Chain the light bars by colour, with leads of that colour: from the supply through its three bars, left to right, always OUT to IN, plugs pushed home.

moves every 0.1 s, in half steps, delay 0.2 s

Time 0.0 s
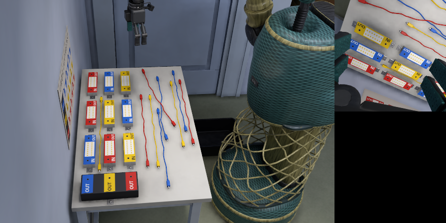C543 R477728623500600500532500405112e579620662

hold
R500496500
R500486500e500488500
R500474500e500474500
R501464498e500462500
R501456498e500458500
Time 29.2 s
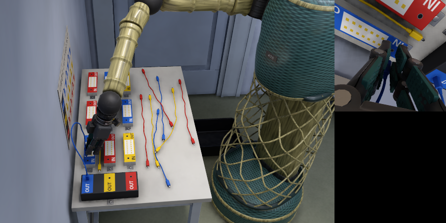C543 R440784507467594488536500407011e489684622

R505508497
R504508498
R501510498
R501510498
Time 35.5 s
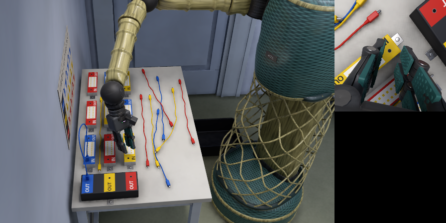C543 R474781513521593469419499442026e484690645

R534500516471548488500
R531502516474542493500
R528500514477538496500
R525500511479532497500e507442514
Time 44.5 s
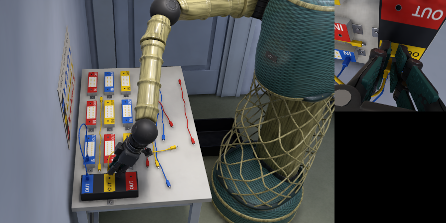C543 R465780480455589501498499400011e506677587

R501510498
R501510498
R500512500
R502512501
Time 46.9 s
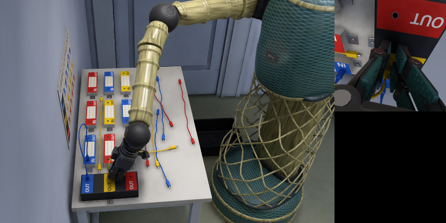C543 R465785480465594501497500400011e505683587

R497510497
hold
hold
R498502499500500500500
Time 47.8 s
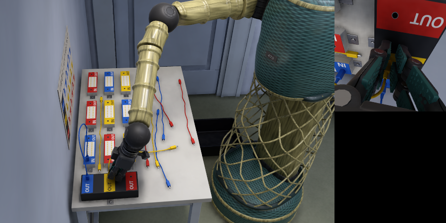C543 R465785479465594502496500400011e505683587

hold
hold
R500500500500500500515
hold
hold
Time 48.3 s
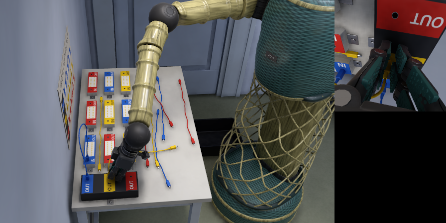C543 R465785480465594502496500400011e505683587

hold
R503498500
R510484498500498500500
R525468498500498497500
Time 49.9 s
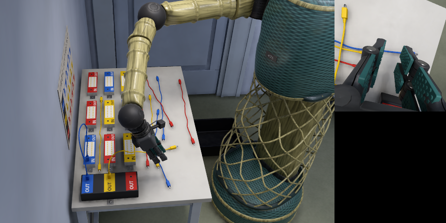C543 R506775500552585510519500402026e492698610

R528522578515488444500
R531526577516488445500
R532534579514488451500
R530542575512490462500
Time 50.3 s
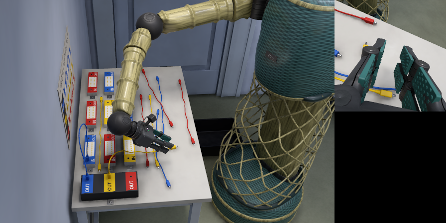C543 R512780517579557522528500404026e491714617

R523544552508494478500
R513540525
R506524508
hold
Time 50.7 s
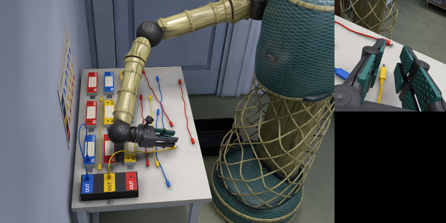C543 R517788528587540529532500405026e491724622

hold
hold
hold
R500502497500498500500
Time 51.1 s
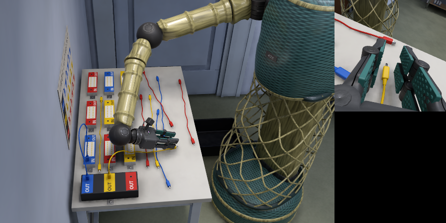C543 R517789528587540529532500405026e491724622

R501506496499494502500
R501510496499492502500
R500510497500492503500
R500512497500494503500
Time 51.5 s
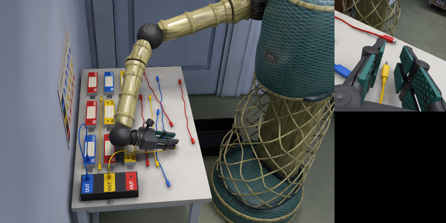C543 R517791528585541532535499406026e492725620

R500510497
R501510498500498500500
R502512501
R502510501
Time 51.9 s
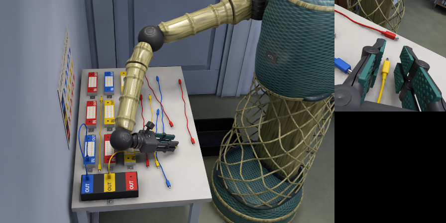C543 R517793527584542535538500408026e493726617

R500506500
hold
hold
R500500500500500500474
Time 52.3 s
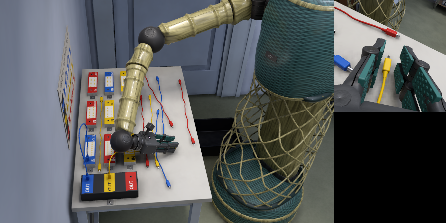C543 R517795527584542535538500408026e493727617

hold
hold
hold
hold
hold
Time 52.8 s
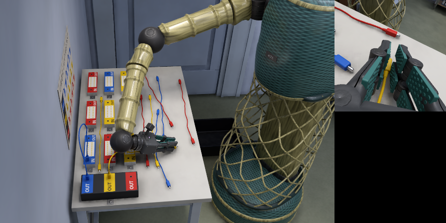C543 R517795527584542535538500408011e493727617

R498476499
R493454499499500504500
R477442499493502520500e480436523
R464442495485504535500
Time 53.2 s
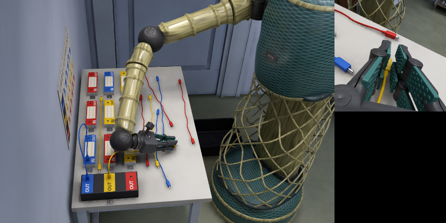C543 R516790527583543535538500408011e492724618

R457452494482506548500
R459466496480506557500
R459476496478506558500
R458480493478506558500
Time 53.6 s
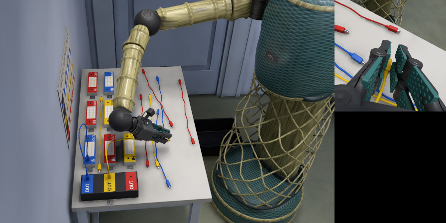C543 R507780526565572525535500406011e487705627

R458484490481506558500
R457488486483506559500
R457494479481506561500
R457498476481506561500
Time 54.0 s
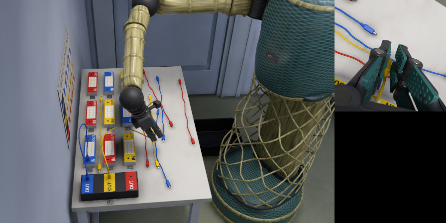C543 R498777524529595510530501405011e486690635

R458504472481506561500
R458508466484506561500
R455516460485506559500
R455522458488506553500e513488445
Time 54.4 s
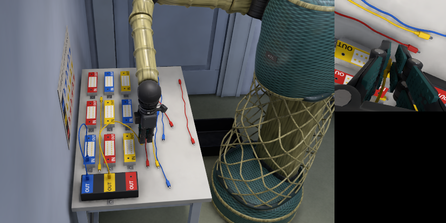C543 R489778518484599496526500403011e487678633

R465528467492504533500
R477532480497502516500
R488522492499500504500
R497510497
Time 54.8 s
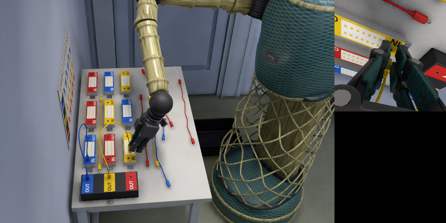C543 R481784511459591490523500403011e489678624

hold
hold
hold
R502504501
R502508501
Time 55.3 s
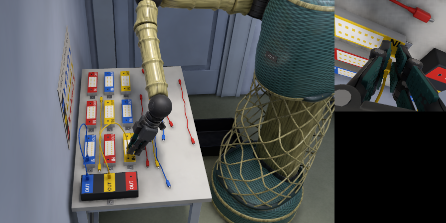C543 R480785510459591490524500403011e489679623

R502510501
R501512498
R501510498
R500510500
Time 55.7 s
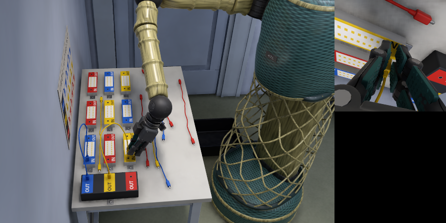C543 R480787511459591490524500403011e489680623

R500510500
R502512501
R500514500502500501500
R500516500
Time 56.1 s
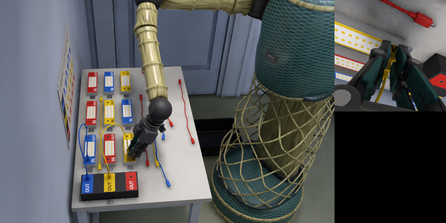C543 R480789511459591490523500403011e489681622

R500518500
R500520500501500496500
R500524500
R500522500
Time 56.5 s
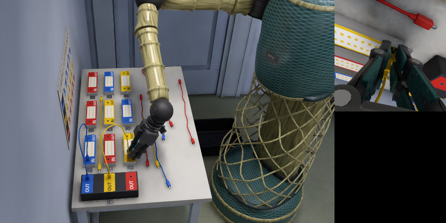C543 R481790511457590490523501403011e490681621

R502524501500500494500
R500528500501500493500
R500534500
R502538501
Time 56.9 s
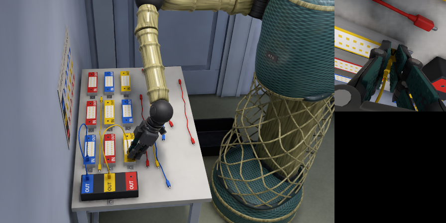C543 R481791510457590490523500403011e490682621

R502540501
R497504497500500500500
hold
hold
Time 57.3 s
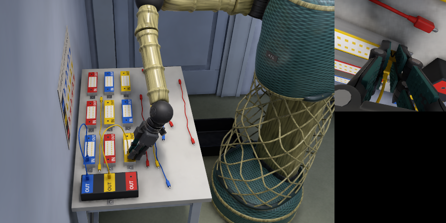C543 R481792511457590490523500403011e490682620

hold
hold
hold
hold
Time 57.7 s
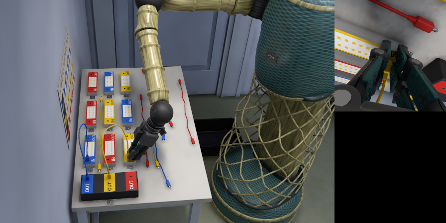C543 R481792510457590490522500403011e490682620

R497506497
R497508497
hold
hold
R498502499500500500500
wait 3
R500500500
hold
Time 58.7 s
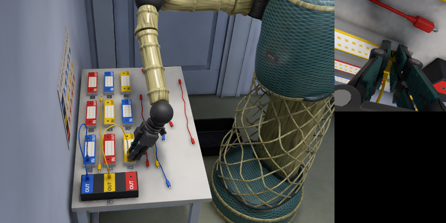C543 R481792510457590491522501403011e490682620

hold
hold
R500500500500500500515
hold
hold
